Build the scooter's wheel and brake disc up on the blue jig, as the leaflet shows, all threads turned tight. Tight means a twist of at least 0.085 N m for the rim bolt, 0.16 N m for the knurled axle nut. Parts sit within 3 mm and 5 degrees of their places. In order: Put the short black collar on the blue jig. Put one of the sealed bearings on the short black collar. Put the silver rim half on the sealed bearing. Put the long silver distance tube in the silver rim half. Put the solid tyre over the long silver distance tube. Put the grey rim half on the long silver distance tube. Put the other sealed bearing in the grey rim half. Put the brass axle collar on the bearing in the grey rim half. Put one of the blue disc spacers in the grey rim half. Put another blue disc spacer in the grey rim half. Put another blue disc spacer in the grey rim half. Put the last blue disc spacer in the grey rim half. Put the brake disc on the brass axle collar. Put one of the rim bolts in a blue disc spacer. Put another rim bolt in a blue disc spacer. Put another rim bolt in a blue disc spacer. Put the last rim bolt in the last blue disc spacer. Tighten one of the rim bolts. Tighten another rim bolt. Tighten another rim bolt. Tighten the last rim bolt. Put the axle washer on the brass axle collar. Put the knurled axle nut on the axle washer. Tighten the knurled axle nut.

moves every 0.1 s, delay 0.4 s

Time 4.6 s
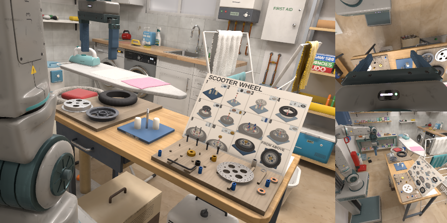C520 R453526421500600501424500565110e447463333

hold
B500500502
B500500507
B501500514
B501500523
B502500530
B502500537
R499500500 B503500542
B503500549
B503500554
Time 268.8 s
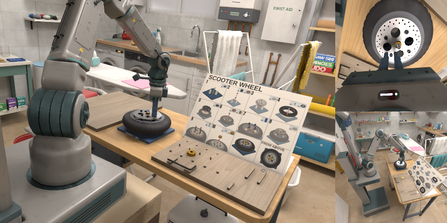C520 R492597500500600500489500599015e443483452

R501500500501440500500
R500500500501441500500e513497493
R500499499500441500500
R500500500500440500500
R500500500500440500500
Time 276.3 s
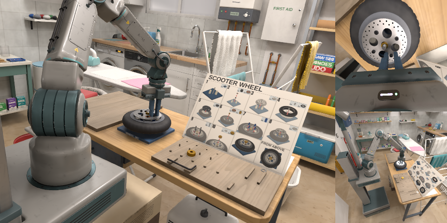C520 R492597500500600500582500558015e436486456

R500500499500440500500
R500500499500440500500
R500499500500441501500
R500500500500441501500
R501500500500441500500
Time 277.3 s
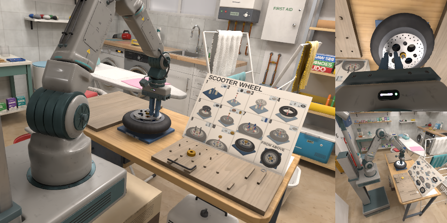C520 R492597500500600500408500539015e454480446

R500500500500440500500
R500500500500440500500
R500499500500440500500
R501499499500441500500
R500500500501441500500
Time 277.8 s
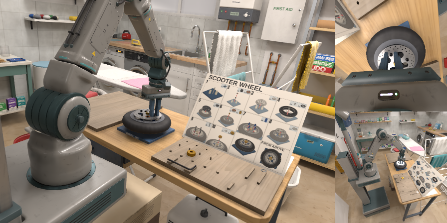C520 R492597500500600500421500438015e462479441

R500500500500441501500
R500500500500444501500
R500500500500464500500
R500500500501486500500
hold
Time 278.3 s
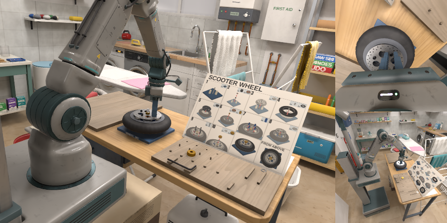C520 R492597500500600500516500401015e470480438

R500500500500500500500
hold
R500500500
R501499499500500500485
hold
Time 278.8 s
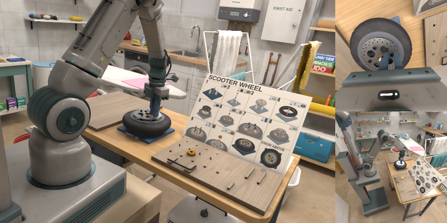C520 R492597500500600500564501424015e474480435

hold
hold
R501500500500504500500
R501500500500524500500
R500500500500546500500
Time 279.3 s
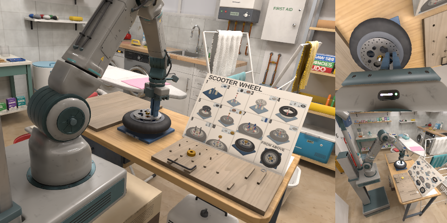C520 R492597500500600500565500424008e474480435

R500500500500558499500e481497509
R500500500499560499500
R500500500499560500500
R500500500500560500500
R500500500500560500500
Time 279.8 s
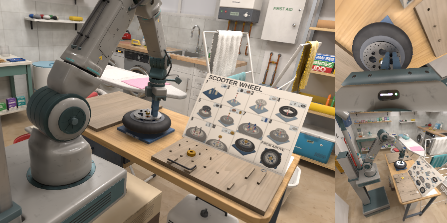C520 R492597500500600500527501404008e472480436

R500500500499560500500
R500500500499560500500
R500500500499560500500
R500500500500560499500e481502509
R501500500500560499500
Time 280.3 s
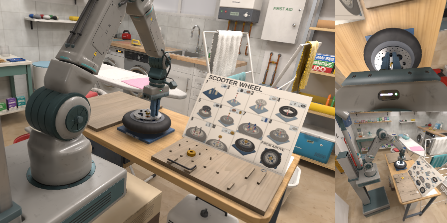C520 R492597500500600500428500431008e464479441

R501500500500560500500
R501500500500560500500
R500500500499560500500
R500500500499560500500
R500500500500560500500
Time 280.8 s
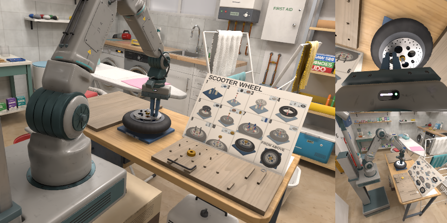C520 R492597500500600500405500530008e455480445

R500500500500560499500e480505511
R500500500500560499500
R501500500500560500500
R501500500500560500500
R501500500499560500500
